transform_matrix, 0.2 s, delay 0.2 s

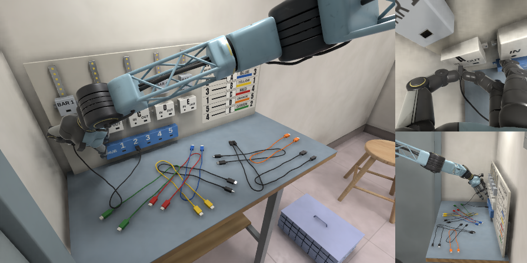R 773 637 159, 60 52 -61, 18 -83 -52, 3, tips 0 -15 158, 30 94 177, 0 12 161, -30 94 176. Camera 147 392 505, 83 -22 -51, -27 -96 -3
matrix: 0.782 0.181 0.597 0.773 -0.201 -0.833 0.516 0.637 0.591 -0.523 -0.615 0.159; gripper: 0.003; thumb: 0.000 -0.015 0.158; index: 0.030 0.094 0.177; middle: 0.000 0.012 0.161; ring: -0.030 0.094 0.176

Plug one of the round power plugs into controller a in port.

matrix: 0.779 0.176 0.602 0.773 -0.205 -0.835 0.510 0.637 0.593 -0.521 -0.614 0.158; gripper: 0.005; thumb: 0.000 -0.016 0.159
